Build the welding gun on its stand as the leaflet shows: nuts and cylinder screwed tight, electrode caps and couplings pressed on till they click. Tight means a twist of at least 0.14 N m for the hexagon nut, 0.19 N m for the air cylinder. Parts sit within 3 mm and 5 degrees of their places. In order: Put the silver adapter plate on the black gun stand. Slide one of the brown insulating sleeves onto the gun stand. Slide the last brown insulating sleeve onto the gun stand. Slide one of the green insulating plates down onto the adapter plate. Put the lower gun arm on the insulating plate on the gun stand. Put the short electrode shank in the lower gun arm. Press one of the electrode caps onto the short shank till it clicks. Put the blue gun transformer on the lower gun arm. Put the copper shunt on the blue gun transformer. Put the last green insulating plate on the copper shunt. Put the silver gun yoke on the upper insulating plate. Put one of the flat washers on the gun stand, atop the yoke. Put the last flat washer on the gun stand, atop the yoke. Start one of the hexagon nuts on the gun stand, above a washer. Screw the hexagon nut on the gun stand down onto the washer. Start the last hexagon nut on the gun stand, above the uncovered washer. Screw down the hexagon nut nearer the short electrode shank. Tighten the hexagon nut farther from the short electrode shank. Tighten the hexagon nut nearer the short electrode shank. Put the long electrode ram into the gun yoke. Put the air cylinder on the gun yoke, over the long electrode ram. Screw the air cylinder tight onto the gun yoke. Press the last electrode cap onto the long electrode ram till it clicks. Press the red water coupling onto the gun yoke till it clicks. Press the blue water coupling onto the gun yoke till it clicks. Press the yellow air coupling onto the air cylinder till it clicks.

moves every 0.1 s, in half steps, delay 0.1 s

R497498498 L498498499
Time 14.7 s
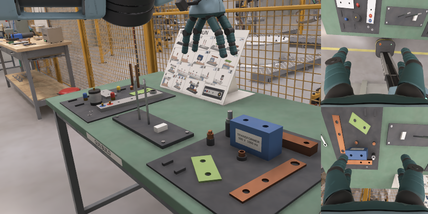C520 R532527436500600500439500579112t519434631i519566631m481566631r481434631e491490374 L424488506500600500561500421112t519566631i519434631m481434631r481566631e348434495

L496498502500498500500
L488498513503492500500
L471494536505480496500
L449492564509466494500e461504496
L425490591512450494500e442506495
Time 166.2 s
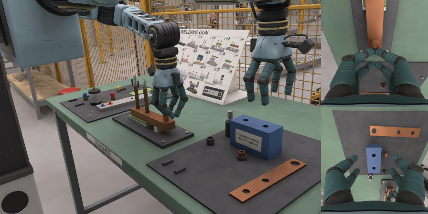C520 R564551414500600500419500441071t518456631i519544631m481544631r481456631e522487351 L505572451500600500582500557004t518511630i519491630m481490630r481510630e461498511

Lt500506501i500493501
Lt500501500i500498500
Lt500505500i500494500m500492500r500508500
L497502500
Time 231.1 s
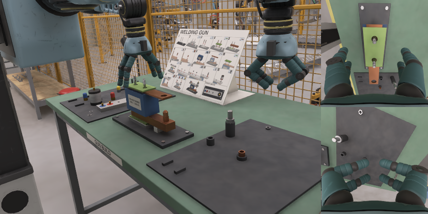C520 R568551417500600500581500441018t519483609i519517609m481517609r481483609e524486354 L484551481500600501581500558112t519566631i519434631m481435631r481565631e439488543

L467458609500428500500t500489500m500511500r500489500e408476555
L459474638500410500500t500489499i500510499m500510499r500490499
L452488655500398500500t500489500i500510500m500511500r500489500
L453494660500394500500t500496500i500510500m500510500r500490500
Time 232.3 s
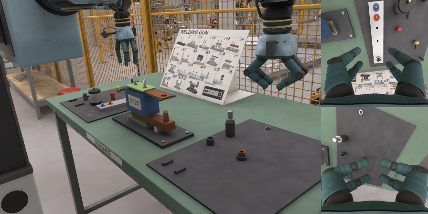C520 R567551417500600500581500441018t519483609i519517609m481517609r481484609e525485354 L467550542500600499454501589062t519540631i519462631m481462631r481538631e392486556

L494646505
L494624501
L496588499
L497548498
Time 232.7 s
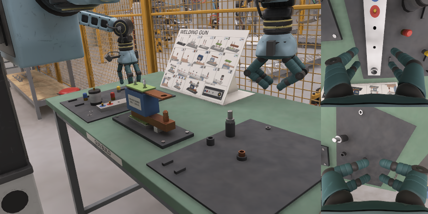C520 R568551417500600500581500441018t519483609i519517609m481517609r481483609e525485354 L466571545499600500449500586069t519543631i519458631m481457631r481542631e395492555

hold
hold
hold
hold
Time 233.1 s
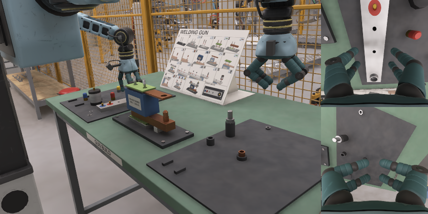C520 R567551417500600500581500441018t519483609i519517609m481517609r481483609e525485354 L466579545500600500449500586069t519543631i519457631m481457631r481543631e396495555

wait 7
L497524498
L497544498
L497550498
L498542499
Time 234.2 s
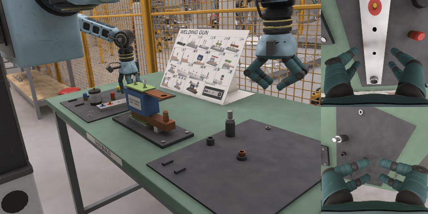C520 R567551417500600500581500441018t519483609i519517609m481517609r481483609e525485354 L466582545500600500449500586069t519543631i519457631m481457631r481543631e397496555

L497528500
L498518499
hold
hold
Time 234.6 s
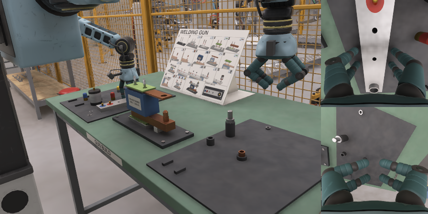C520 R568551417500600500581500441018t519483609i519517609m481517609r481484609e525485354 L466588545500600500449500586069t519543631i519457631m481457631r481543631e398498555

hold
Lt500494500i500506500m500505500r500494500
Lt500488500i500512500m500511500r500488500
Lt500488500m500511500r500488500
Lt500488500i500512500m500512500r500488500
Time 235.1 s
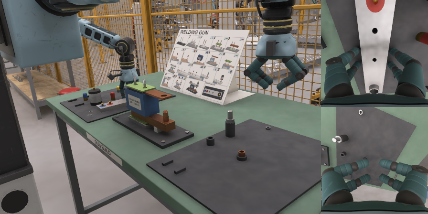C520 R567551417500600500581500441018t519483609i519517609m481517609r481483609e525485354 L466589545500600500449500586060t519538631i519461631m481460631r481539631e398498555

Lt500496499i500507499m500506499r500494499
Lt500485496i500524494m500523494r500478494
Lt500475492i500539485m500538486r500463486
Lt500472491i500543482m500541483r500459483
hold
Lm500540484
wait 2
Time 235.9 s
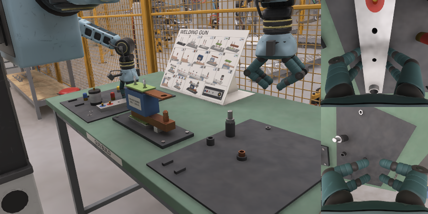C520 R567551417500600500581500441018t519483609i519517609m481517609r481483609e525485354 L466589545500600500449500586049t519532630i519467631m481467631r481532631e398498555

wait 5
L498494499
L498488499
L498478499
L498464499
L498440499
L498412499e484462506
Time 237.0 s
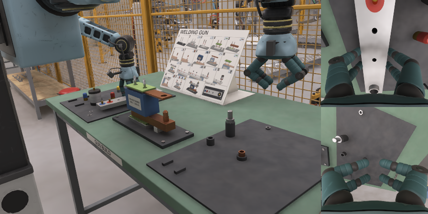C520 R568551417500600500581500441018t519483609i519517609m481517609r481483609e525485354 L466586545500600500449500586049t519532630i519467631m481467631r481532631e397498555

L498388499
L500374497
L499370494500502500500
L501372491500506500500
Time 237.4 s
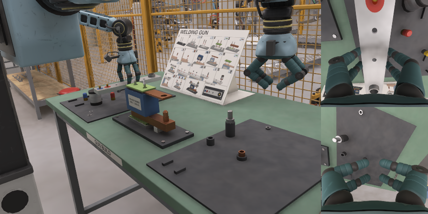C520 R567551417500600500581500441018t519483609i519517609m481517609r481483609e525485354 L466568545500600500449500586049t519532630i519467631m481467631r481532631e394491556

L506386475500516500500
L511406456499526502500
L518430429499542502500
L526452408500558500500
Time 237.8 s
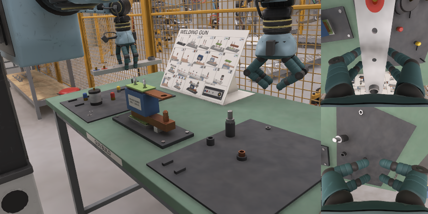C520 R567551417500600500581500441018t519483609i519517609m481517609r481483609e525485354 L467550540501600500458500591049t519532630i519467631m481467631r481532631e392486556

L531468390500568500500e576490500
L535478381500574500500e587488498
L534482375500576500500
L534484375500578500500
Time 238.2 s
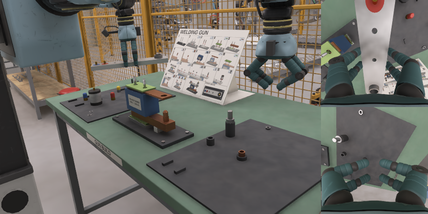C520 R568551417500600500581500441018t519483609i519517609m481517609r481483609e525485354 L473545522500600500496500600049t519532630i519467631m481467631r481532631e402484556

L534484375500578500500
L534484375500578500500
L533484374499578502500
L533484374499578502500
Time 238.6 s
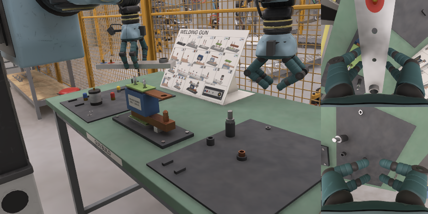C520 R568551417500600500581500441018t519483609i519517609m481517609r481484609e525485354 L479543501500600501541499591049t519532630i519467631m481467631r481532631e420484553

L533488377498576499500
L531492387498570499500
L520508416498552499500
L510522451498532499500
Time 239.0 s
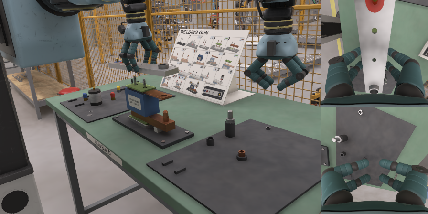C520 R568551417500600500581500441018t519483609i519517609m481517609r481483609e525485354 L485542481500600501576500565049t519532630i519467631m481467631r481532631e438484543

L502522480
L498512496
L497502500
hold
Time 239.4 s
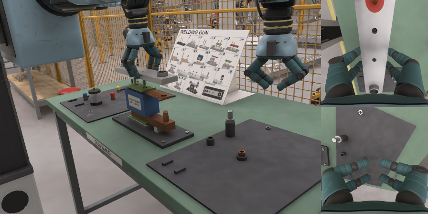C520 R568551417500600500581500441018t519483609i519517609m481517609r481483609e525485354 L487546477500600500582500557049t519532630i519467631m481467631r481532631e443486539

hold
hold
L496498499
L494502501
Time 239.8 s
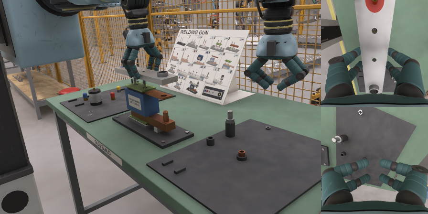C520 R568551417500600500581500441018t519483609i519517609m481517609r481483609e525485354 L487546476500600500582500558049t519532630i519467631m481467631r481532631e443486539

L496504502
L497506500
L497508500
L497508500
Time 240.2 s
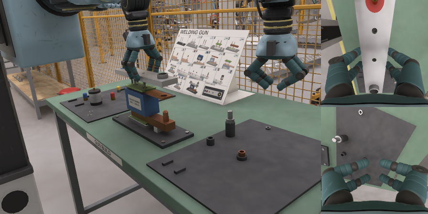C520 R568551417500600500581500441018t519483609i519517609m481517609r481483609e525485354 L487548477500600500582500558049t519532630i519467631m481467631r481532631e443486539

L497506500
L497502500
L496500499
hold
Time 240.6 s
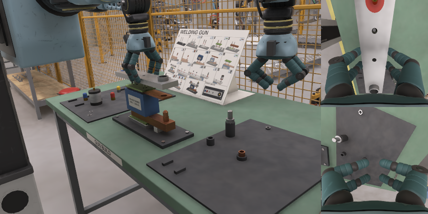C520 R568551417500600500581500441018t519483609i519517609m481517609r481484609e525485354 L487550477500600500582500558049t519532630i519467631m481467631r481532631e443487539

hold
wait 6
L494506501
L494516501502500501500
L496522502
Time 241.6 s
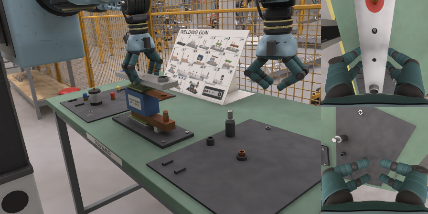C520 R568551417500600500581500441018t519483609i519517609m481517609r481484609e525485354 L487550477500600500582500558049t519532630i519467631m481467631r481532631e443488539

L496522502
L497518500
L496512499
L497506500
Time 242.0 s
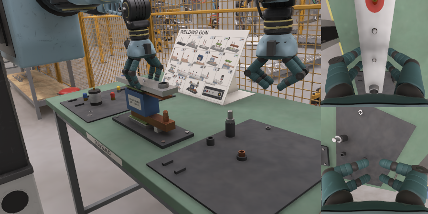C520 R568551417500600500581500441018t519483609i519517609m481517609r481483609e525485354 L486555477499600501582500558049t519532630i519467631m481467631r481532631e443490539

hold
hold
hold
L497502500t500479495i500533489m500532490r500468490
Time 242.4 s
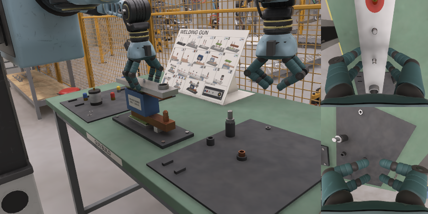C520 R568551417500600500581500441018t519483609i519517609m481517609r481483609e525485354 L486556477500600501582500558049t519532630i519467631m481467631r481532631e443490539

Lt500493499i500512498m500511498r500489498
Lt500501500i500499500m500499500r500501500
Lt500503500i500497500m500497500r500503500
Lt500505500i500495500m500495500r500505500
Lt500510500i500491500m500491500r500510500
hold
Lt500505500i500495500m500495500r500506500
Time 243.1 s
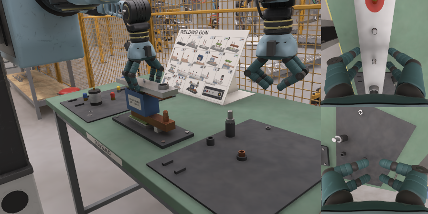C520 R568551417500600500581500441018t519483609i519517609m481517609r481483609e525485354 L486556477500600501582500558061t519538631i519461631m481461631r481538631e444490539

Lr500502500
hold
hold
L497492500e499492502
L497484500e498488503
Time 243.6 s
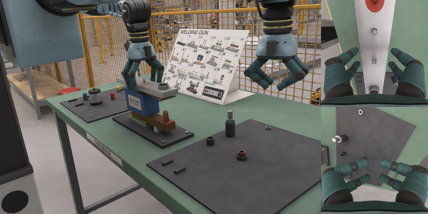C520 R568551417500600500581500441018t519483609i519517609m481517609r481483609e525485354 L486556477500600501582500558070t519543631i519457631m481457631r481543631e444490539

L496470499e502478501
L496462499e502478501
L497468500
hold
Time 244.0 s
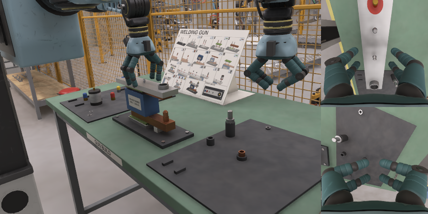C520 R568551417500600500581500441018t519483609i519517609m481517609r481483609e525485354 L486551477500600501582500558070t519543631i519457631m481457631r481543631e444487539

hold
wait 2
Lt500501501i500499500m500499500r500501500
Lt500507502i500493501m500493501r500507501
Lt500514501i500485501m500485501r500515501
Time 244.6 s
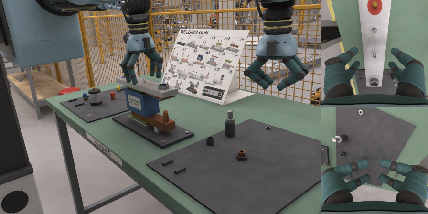C520 R568551417500600500581500441018t519483609i519517609m481517609r481483609e525485354 L486550477500600501582500558071t519544631i519456631m481456631r481543631e444486539

Lt500518500i500480500m500480500r500520500
Lt500515499i500483499m500483499r500517499
Lt500510499r500511499
hold
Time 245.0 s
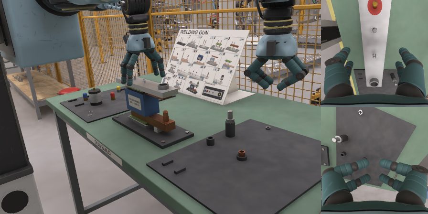C520 R568551417500600500581500441018t519483609i519517609m481517609r481483609e525485354 L486550477500600501582500558110t519563631i519437632m481437631r481563631e444486539

hold
hold
L492472504
L485450511498498499500t500494500i500506500m500507500r500494500
L457450533498490499500t500488500i500512500m500513500r500488500
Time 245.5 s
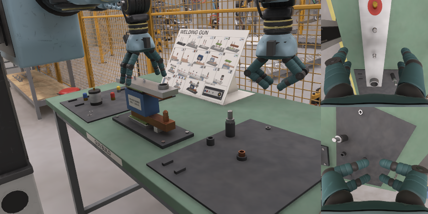C520 R568551417500600500581500441018t519483609i519517609m481517609r481483609e525485354 L486549477500600501582500558112t519566631i519434631m481434631r481566631e443486539

L427474558500482500500t500488500i500512500r500488500
L398502582500474500500t500489500i500511500m500511500r500489500
L384524599499468502500t500489500i500511500m500512500r500489500
L392534615500466503500t500489496i500511497m500512495r500489498
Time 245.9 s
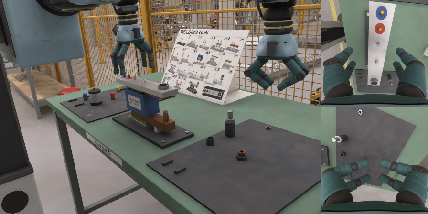C520 R568551417500600500581500441018t519483609i519517609m481517609r481484609e525485354 L479543483501600500578499563093t519554631i519445631m481446631r481555631e432483547

L407538628500466503500t500489490i500511492m500512490r500489493
L420540637500466503500t500485484i500513486m500516484r500488487
L424540639502466501500t500486484i500516483m500515484r500484483
L417544635502466501500t500488488i500513486m500512487r500486485
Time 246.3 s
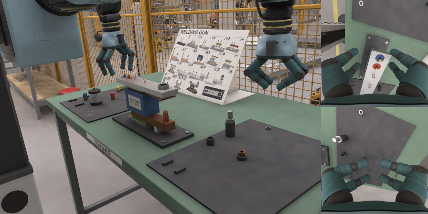C520 R567551417500600500581500441018t519483609i519517609m481517609r481483609e525485354 L462548503501600500564500577066t519540625i519458627m481459626r481542628e403486556

L412548621502468501500t500491492i500510490m500508491r500490489
L409568590502474501500t500492496i500509494m500508495r500492493
L409592556503480502500t500492498i500508496m500509497r500492496
L410622510i500508498m500503499r500492498
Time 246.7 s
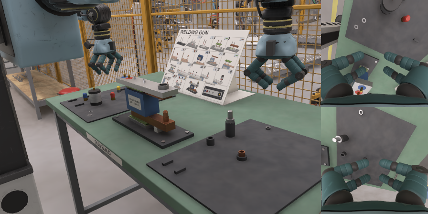C520 R567551417500600500581500441018t519483609i519517609m481517609r481484609e525485354 L447558526501600499547501588034t519524610i519474611m481475610r481526611e376487552

L411640477i500505499m500504500r500497499
L429630465t500499499i500502499m500502499r500498499
L449604469t500496498i500505497m500507497r500495497
L472564480t500499499i500502499m500502499r500498499
